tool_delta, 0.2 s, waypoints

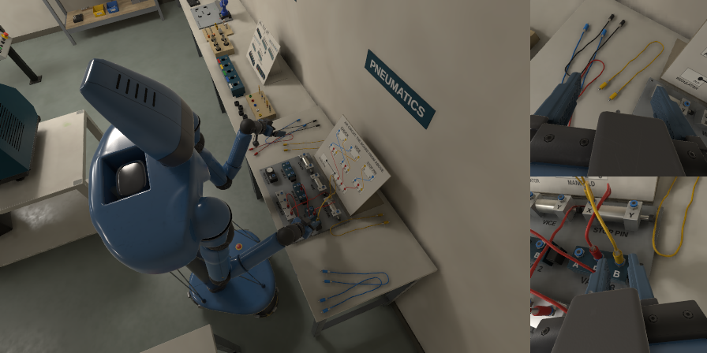R 108 1256 600, 60 57 56, 68 0 -74, 26. L -49 1116 1082, 58 64 50, 65 0 -76, 94. Base. Camera 2134, -8 82 57, 100 10 0

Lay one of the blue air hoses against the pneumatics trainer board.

R505500471 L500500500 B500500500
